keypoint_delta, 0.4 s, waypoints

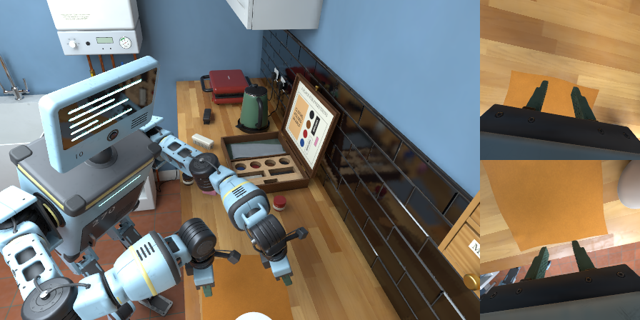R -66 790 447, 8 100 1, 16 0 -99, 46. L 157 789 482, 34 94 5, 16 0 -99, 46. Base. Camera 885, 2 62 79, 100 -3 0

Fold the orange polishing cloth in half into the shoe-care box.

R497580506500499501499500501 L497580505499499498500499498 B500500500
